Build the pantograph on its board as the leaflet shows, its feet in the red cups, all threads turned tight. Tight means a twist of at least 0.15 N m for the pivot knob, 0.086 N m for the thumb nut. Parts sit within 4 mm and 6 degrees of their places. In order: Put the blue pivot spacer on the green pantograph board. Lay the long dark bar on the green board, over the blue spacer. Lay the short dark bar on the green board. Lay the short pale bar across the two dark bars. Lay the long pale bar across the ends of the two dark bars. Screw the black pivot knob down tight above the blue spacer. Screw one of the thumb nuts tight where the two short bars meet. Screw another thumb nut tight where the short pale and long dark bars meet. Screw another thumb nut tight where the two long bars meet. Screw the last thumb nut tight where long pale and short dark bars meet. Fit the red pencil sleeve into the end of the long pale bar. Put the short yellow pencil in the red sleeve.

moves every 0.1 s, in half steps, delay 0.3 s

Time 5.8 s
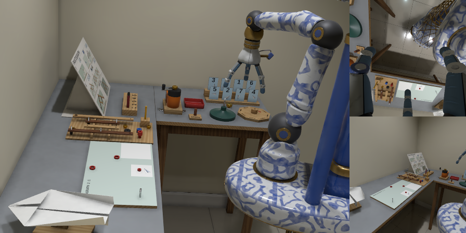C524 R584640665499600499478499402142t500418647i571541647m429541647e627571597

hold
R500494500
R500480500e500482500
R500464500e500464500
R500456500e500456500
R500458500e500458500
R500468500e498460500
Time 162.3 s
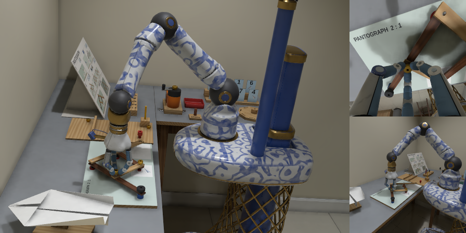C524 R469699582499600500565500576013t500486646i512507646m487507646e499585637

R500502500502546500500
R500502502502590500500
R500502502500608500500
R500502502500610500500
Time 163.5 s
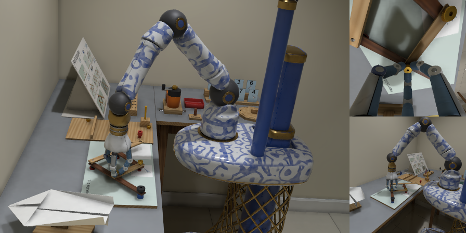C524 R470700582500600500571500429013t500486646i512507646m487508646e506580625

R502502502500610500500
R502502502500612502500i487493492
R502502502500610502500
R500502502500610500500
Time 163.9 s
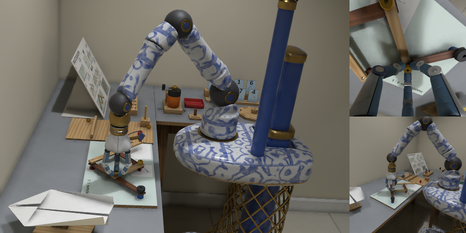C524 R470700582500600500496500400013t500486646i512507646m487508646e510578618

R500502500500610500500
R500502500500612500500
R500502500500612500500
R500502500500610500500
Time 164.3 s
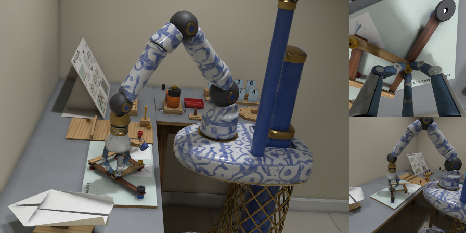C524 R470700582499600500425500434013t500486646i513508646m487508646e514577612

R500502502500610502500
R498502502500610502500
R498502502500612502500
R498502502500612500500
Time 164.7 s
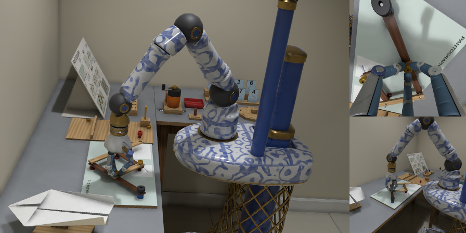C524 R470700582500600500400500510013t500486646i513507646m487508646e518578606

R500502502500610500500e523512461
R498500502500610502500
R498502502500610502500i487494494m511493494
R498502502500610502500
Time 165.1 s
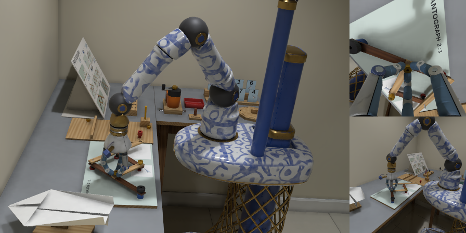C524 R470700582500600500440500580013t500485646i512507646m487507646e522579600

R498500502500610502500
R500500502502610502500
R500502502500610502500
R498502502500610502500
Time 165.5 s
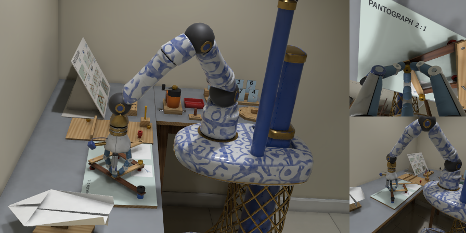C524 R469700582500600500517500599013t500485646i511507646m486507646e527582593

R500500504500610502500t500510495i489493494m514494493
R500500502500602502500
R498502502500564500500
R498500502500522500500
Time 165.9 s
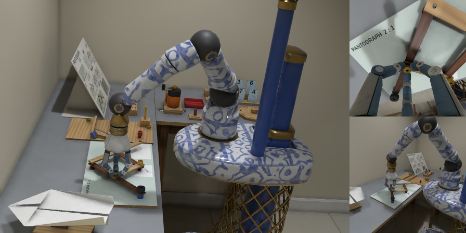C524 R469701582500600501584500555013t500486646i511508646m485507646e531585586

hold
hold
Rt500507497i492494495m510494495
Rt500502499i497498498m504498498
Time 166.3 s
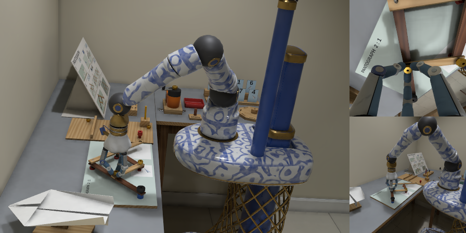C524 R469700582500600500598500518013t500486645i511508646m486508646e533588582

Rt500499500i501500500m499500500
Rt500499500i501501500m499501500
Rt500498500i502501500m499501500
Rt500498500i502501500m499501500
Rt500497500i503501500m498501500
Ri502501500m498501499
hold
Rt500498500i503501500m500501500
R500500500500492500500
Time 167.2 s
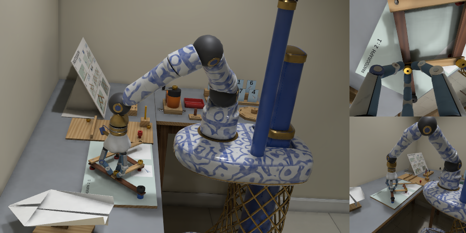C524 R469701582500600501598500519021t500483646i514509646m482510647e533588582

R502500500500452500500t500498500
R502498498500410498500
R500496498500388498500t500499501
R500496498500384498500
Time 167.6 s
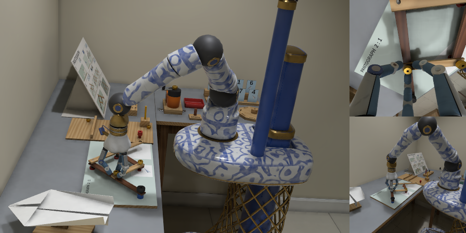C524 R469701582500600501597500526025t500480646i517511646m482511646e533588582

R500496500500384498500
R502498500500386498500
R500500500500386500500
R500500500500384500500
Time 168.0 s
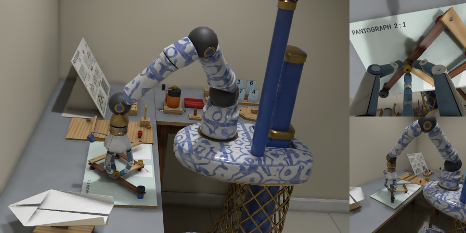C524 R470700582500600501547499588026t500479647i518511646m482511646e529584589

R500500500500384498500
R500498500500384498500
R500498500500386498500
R502500500500384498500
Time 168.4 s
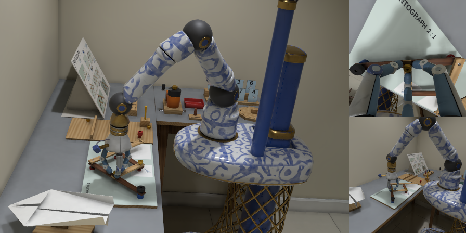C524 R470700582499600501462499593026t500479647i518511646m482511646e525580596

R500500500500384498500e482496525
R500500500500384498500
R500500500500386498500
R500500500500386498500
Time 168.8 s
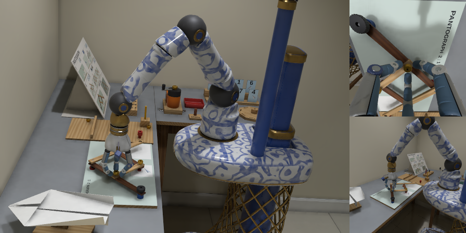C524 R470700582500600501405499531026t500479647i518511646m482511646e521578603

R500500500498384498500
R500498500498384500500
R500498502500384500500
R500500500500384500500
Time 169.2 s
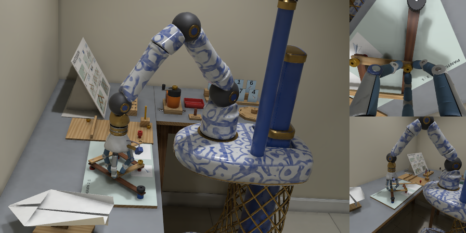C524 R470700582500600501415500448026t500479647i518511646m482511646e517578609

R500500500500386498500
R500500500500386498500
R500500500500384500500
R500500500500386500500
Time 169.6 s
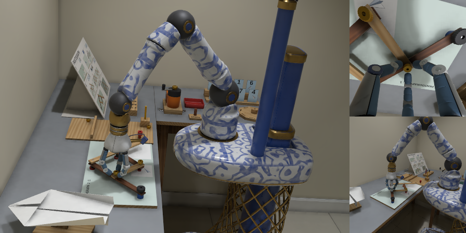C524 R470700582500600500485500401026t500479647i518511646m482511646e512578616

R502500500500384500500
R500500500498384500500e484508527
R500500500498386500500
R502500500500384500500
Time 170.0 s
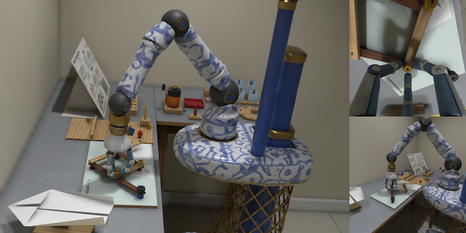C524 R470700582500600500566500425026t500479647i518511646m482511646e508579622

R502500500500384500500
R500498500500384500500
R500500500500386500500
R500500500498394500500t500503500i498499500m502498500
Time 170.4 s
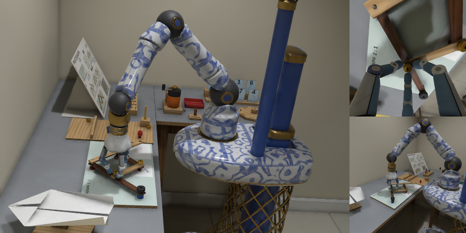C524 R470700582500600500600500502026t500479647i518511646m482511646e504581629

R500500500498434500500t500505500i496498500m504497500
R500500500500476500500t500505500
Rt500505500i496497500m504497500
Rt500505500i496497500m504498500
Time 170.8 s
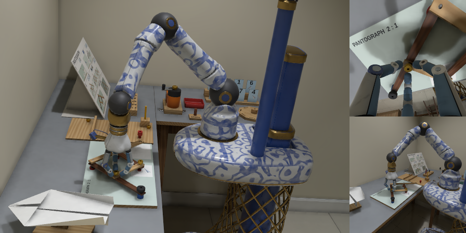C524 R470700582500600500569500573024t500480647i517510646m483510647e499585636

Rt500501500i501500500m504498500
Rt500503499i497498499m502499499
Rt500507497i492495496m507496496
Rt500509495i488493494m510494494
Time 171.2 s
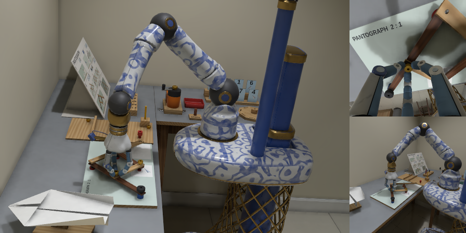C524 R470700582500600500565500576016t500485648i515509647m487508647e499585636

hold
R500500500500504500500t500508496m509495495
R500500500500528500500
R500500500500556500500i490493495
R500500500500582500500
R500500500500602500500t500509496i488494494m510494494
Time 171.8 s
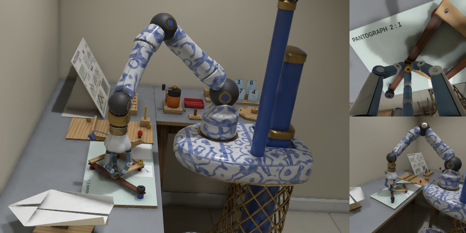C524 R470700582500600500568500573014t500486646i514508647m487507646e499585636

R500500500500610500500t500510495i487493493m511493494
R502502500500612500500t500511495i485493492m512492493
R502500500500612500500
R502500500500612498500
